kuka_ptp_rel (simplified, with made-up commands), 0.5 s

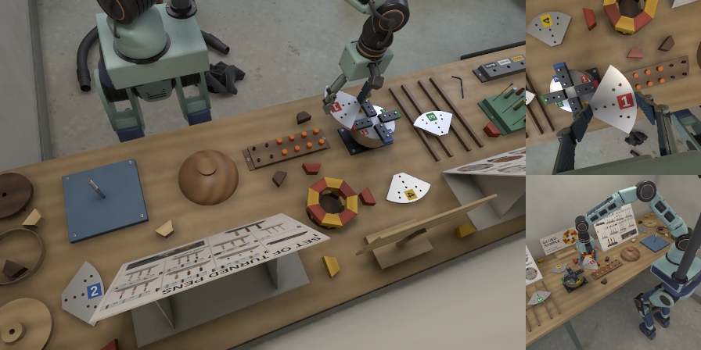R joints -40 41 23 81 -16 62 66, 362 464 985, 0 -1 -100, 0 -100 1, 91. Torso joints 377. Base. Camera 803 11 1662, -40 22 -89, 34 94 8

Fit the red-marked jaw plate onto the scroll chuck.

PTP_REL {A1 -2.36, A2 7.41, A3 -1.07, A4 -11.49, A5 -0.91, A6 3.92, A7 -1.00}
GRIP(75.0)
